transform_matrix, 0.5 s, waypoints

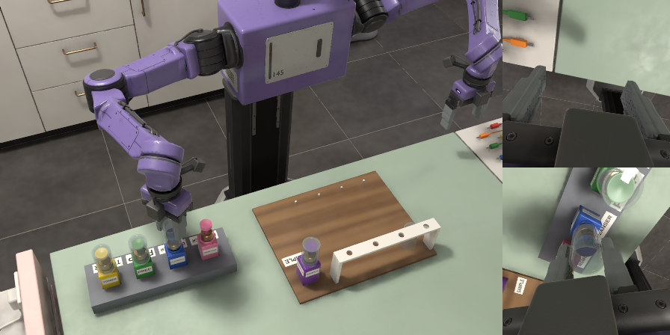R 487 -489 1015, 0 -1 -100, -84 -55 1, 38. L 432 338 981, 0 0 -100, 0 -100 0, 94. Base. Camera 1214 -629 1971, -62 28 -73, 41 91 0
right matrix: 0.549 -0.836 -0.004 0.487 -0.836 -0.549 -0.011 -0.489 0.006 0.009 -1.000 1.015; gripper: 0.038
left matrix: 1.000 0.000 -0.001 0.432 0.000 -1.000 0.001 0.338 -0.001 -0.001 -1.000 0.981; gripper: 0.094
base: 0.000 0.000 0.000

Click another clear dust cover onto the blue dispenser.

right matrix: 0.548 -0.836 -0.002 0.487 -0.836 -0.548 -0.010 -0.489 0.007 0.007 -1.000 0.986; gripper: 0.028
left matrix: 1.000 0.000 0.000 0.432 0.000 -1.000 0.001 0.339 0.000 -0.001 -1.000 0.981
base: 0.000 0.000 -0.001
